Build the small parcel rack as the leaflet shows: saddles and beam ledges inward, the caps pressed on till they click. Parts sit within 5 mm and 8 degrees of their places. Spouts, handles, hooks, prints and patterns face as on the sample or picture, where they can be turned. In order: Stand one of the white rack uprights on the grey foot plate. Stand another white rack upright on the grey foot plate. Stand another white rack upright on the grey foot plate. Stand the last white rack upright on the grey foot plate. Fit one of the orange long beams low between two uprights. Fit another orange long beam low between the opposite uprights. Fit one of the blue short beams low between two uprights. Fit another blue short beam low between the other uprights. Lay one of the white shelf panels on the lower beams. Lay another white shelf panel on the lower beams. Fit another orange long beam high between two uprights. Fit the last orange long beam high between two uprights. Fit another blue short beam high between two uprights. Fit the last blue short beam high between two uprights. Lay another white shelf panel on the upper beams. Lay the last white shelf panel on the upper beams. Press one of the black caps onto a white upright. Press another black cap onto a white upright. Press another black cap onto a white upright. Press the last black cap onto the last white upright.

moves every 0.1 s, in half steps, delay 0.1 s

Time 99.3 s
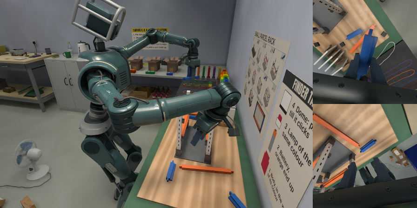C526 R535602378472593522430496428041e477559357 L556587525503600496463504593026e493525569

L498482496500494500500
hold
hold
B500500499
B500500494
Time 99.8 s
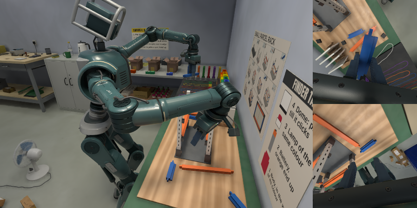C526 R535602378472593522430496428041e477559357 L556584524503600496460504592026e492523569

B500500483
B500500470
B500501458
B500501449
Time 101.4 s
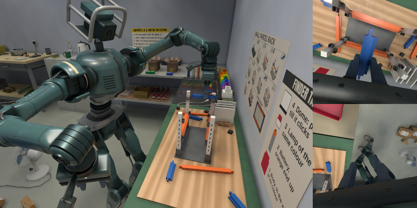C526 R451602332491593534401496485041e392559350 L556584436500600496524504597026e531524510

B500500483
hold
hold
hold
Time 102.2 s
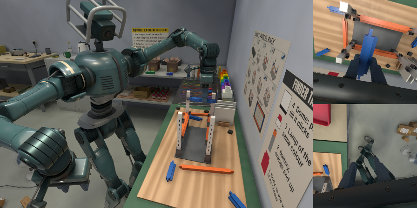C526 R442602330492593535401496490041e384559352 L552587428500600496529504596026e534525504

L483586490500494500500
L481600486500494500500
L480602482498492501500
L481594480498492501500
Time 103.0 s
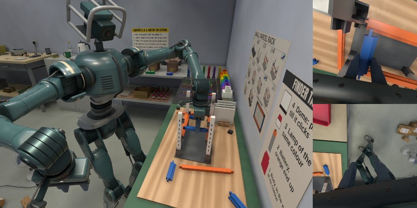C526 R442602330492593535401496490041e384559352 L546621422499600495522505598026e536539494

L500508494
hold
L499500498
hold
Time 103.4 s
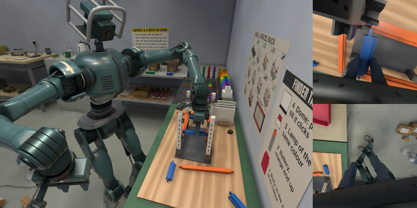C526 R442602330492593535401496490041e384559352 L545624420500600495522505598026e536541492

hold
L499500498500498500500
L500502496
L499504492
L497504488500498500500
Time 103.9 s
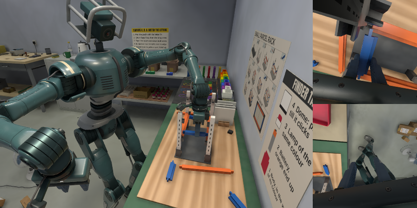C526 R442602330492593535401496490041e384559352 L545624419500600495521505598026e536541491

L495504487
L495502487
L493500488
L494500490500504500500
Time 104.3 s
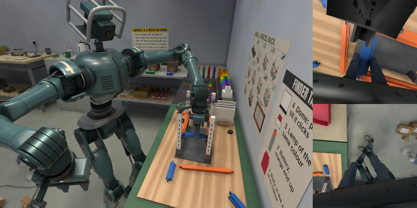C526 R442602330492593535401496490041e384559352 L544625417500600495520505598026e535542489

L495500489500508500500
L497500488500510500500
L498504490500510500500
L500506494500510500500
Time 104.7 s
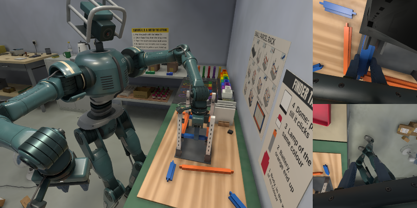C526 R442602330492593535401496490041e384559352 L543625414499600495525505597026e534543487

L499508498
L500510500
L500514500e498502494
L500512500
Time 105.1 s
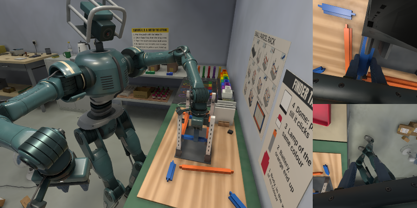C526 R442602330492593535401496490041e384559352 L543627414499600495529505596026e534545485

L500508500
L500508500
hold
hold
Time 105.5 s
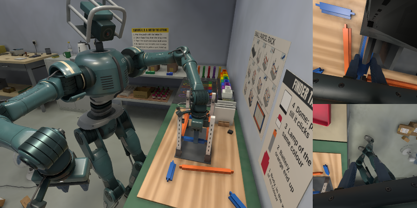C526 R442602330492593535401496490041e384559352 L543629414499600495529505596026e534545485

hold
L500498500500500500515
hold
hold
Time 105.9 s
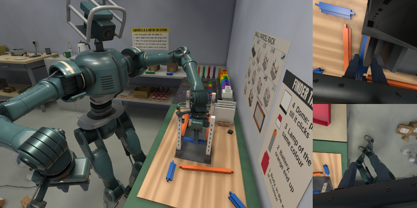C526 R442602330492593535401496490041e384559352 L543629413499600495529505596037e534545485

hold
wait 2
L500494500
L501484502
L501468508500502500500
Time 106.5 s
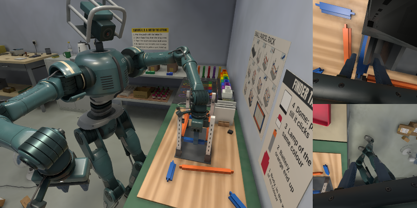C526 R442602330492593535401496490041e384559352 L543628413499600495529505596041e534544485

L503456518500506500500
L507450532500514500500
L509450542500522500500
L509452548500530500500
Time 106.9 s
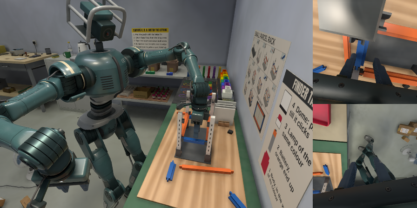C526 R442602330492593535401496490041e384559352 L544619419499600495536505593041e535538493

L510452550500536500500
L508452551500538500500
L509452553500538500500
L509454553500538500500
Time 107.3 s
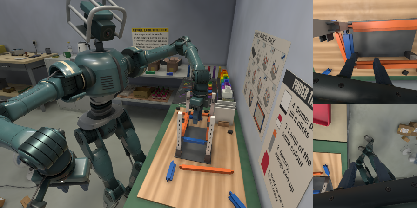C526 R442602330492593535401496490041e384559352 L546608430499600495560505580041e538533506

L511454552499538498500
L510454550501538497500
L509460548502538499500
L511472541500538500500e497490540
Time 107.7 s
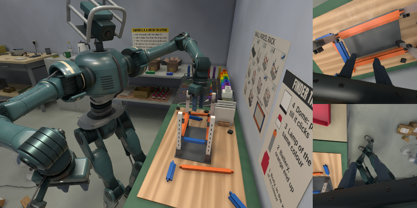C526 R442602330492593535401496490041e384559352 L548599440499600496578504562041e538530516

L510484535500538500500
L510492530502538499500
L510498528502538499500
L510500528500538500500
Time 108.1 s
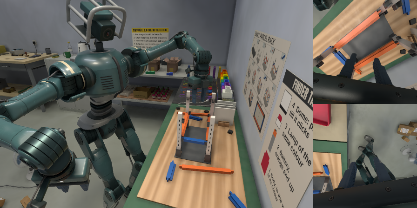C526 R442602330492593535401496490041e384559352 L551594449499600497594503533041e538530525

L509498527500538500500
L511498526499538498500
L511500526499538498500
L512500528502540499500
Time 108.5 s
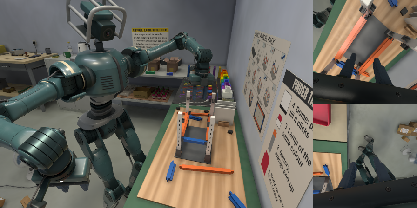C526 R442602330492593535401496490041e384559352 L553594454499600497600502509041e538531529

L511500526502538499500
L511498526500538500500
L511498526500538500500
L511498526499538498500e496502521
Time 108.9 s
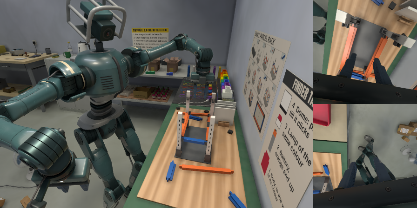C526 R442602330492593535401496490041e384559352 L556594461498600498597501475041e538534536

L510500524499536498500e495500519
L506500515500522500500
hold
L500500500
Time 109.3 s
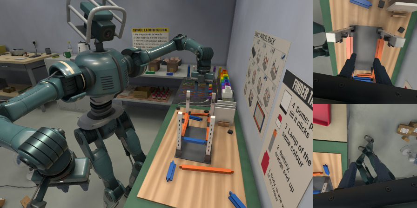C526 R442602330492593535401496490041e384559352 L557594465499600498590500456041e537534538

hold
L501500502500502500500
L505498511500516500500
L509498522500530500500
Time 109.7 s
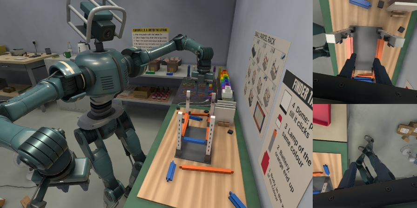C526 R442602330492593535401496490041e384559352 L558594466499600498587500451041e537535539

L511500526499538498500
L511500526499540498500
L511498526502538499500
L510500524502538499500
